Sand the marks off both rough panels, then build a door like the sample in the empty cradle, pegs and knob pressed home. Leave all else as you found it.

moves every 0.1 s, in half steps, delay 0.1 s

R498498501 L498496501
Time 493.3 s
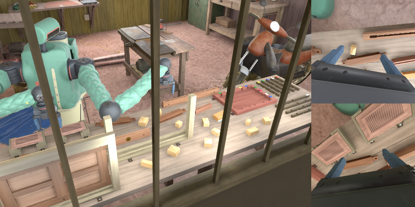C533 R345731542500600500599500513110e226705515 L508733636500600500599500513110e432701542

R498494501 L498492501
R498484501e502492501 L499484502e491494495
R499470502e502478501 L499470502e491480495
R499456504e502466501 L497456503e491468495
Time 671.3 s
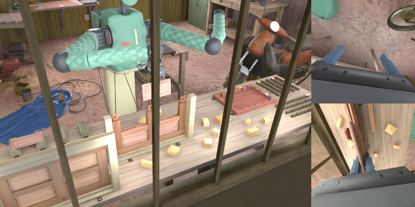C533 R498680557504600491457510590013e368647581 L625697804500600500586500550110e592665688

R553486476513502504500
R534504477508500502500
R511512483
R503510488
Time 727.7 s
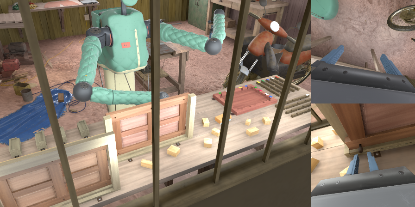C533 R525757573537552423410500457026e386695584 L625697804500600500586500551110e592665688

R499498502500500500474
R499496502
hold
hold
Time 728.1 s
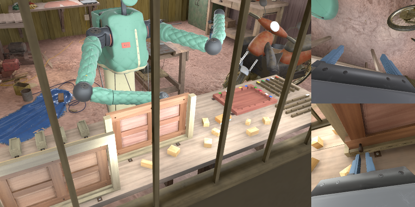C533 R525757573537552423410500457005e387696584 L625697804500600500586500550110e592665687

hold
R499498498
R500498494
R503496490
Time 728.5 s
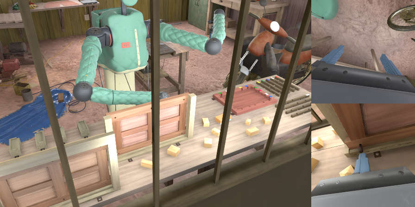C533 R525757572537552423410500457000e387696584 L625697804500600500586500550110e592665687

R506496487
R506496485
R506496481
R507498475
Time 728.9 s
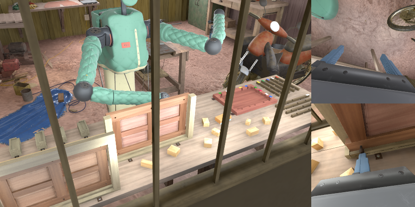C533 R526757571537553423410500457000e387695584 L625697804500600500586500550110e592665687

R508502471
R508502471
R506500473
R505498474
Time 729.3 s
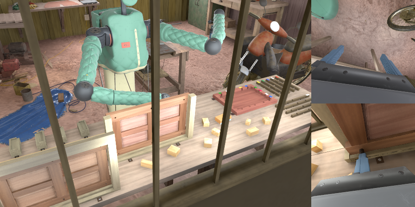C533 R528757568537553423410500457000e388695584 L625697804500600500586500550110e591666687

R507496469
R510498467
R508498465
hold
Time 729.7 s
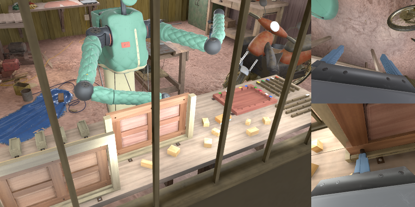C533 R528757568537553424410500456000e389695584 L624697805500600500586500551110e591666687

hold
hold
hold
R505498470
R501498475
